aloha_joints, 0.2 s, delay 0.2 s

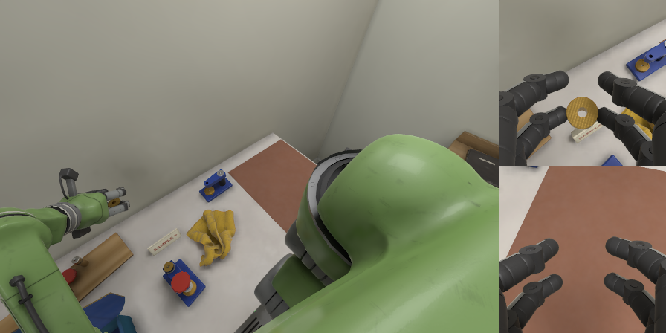R joints 89 -21 84 41 103 -143 55, 260 -555 1059, 67 21 -71, 29 -96 0, 40, tips 18 -28 146, 18 28 147, -18 28 147, -18 -28 147. L joints -9 -37 90 81 52 -112 110, 527 60 1204, 60 -37 -71, -53 -85 0, 24, tips 18 20 147, 18 -20 146, -18 -21 147, -18 20 147. Torso joints 817. Base. Head -40 50. Camera 91 -48 1659, 49 -41 -77, -64 -77 0
[-0.155, -0.642, 1.573, 1.410, 0.914, -1.956, 1.926, 0.19, 0.018, 0.020, 0.147, 0.018, -0.020, 0.146, -0.018, -0.021, 0.147, -0.018, 0.020, 0.147, 1.546, -0.367, 1.459, 0.717, 1.798, -2.503, 0.967, 0.32, 0.018, -0.028, 0.146, 0.018, 0.028, 0.147, -0.018, 0.028, 0.147, -0.018, -0.028, 0.147, 0.817, 0.000, 0.000, 0.000, -0.690, 0.879]

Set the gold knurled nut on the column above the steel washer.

[-0.155, -0.642, 1.573, 1.410, 0.915, -1.957, 1.926, 0.20, 0.018, 0.020, 0.147, 0.018, -0.020, 0.146, -0.018, -0.007, 0.142, -0.018, 0.007, 0.142, 1.546, -0.367, 1.460, 0.717, 1.798, -2.504, 0.967, 0.32, 0.018, -0.028, 0.147, 0.018, 0.028, 0.146, -0.018, 0.028, 0.146, -0.018, -0.028, 0.146, 0.817, 0.000, -0.015, -0.005, -0.690, 0.879]
